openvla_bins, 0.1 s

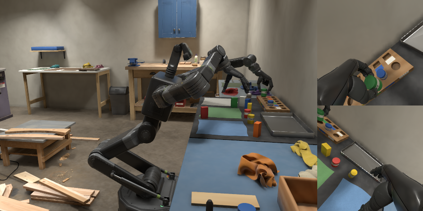R 407 -80 1426, 1 97 24, 99 3 -17, 96, tips 15 -12 123, 21 106 124, 4 106 125, -13 107 122, -28 104 102. L 702 -100 1779, 1 97 23, -96 -6 27, 28, tips 15 -24 124, 23 -67 125, 6 -67 125, -10 -43 56, -22 -42 51. Base. Camera 459, -2 -97 -24

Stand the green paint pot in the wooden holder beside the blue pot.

128 128 128 128 128 128 255 128 128 128 128 128 128 128 128 128 128 128 128 128 128 128 139 130 136 128 127 128 36 128 128 128 128 128 128 128 128 128 128 128 128 128 128 128 128 128 128
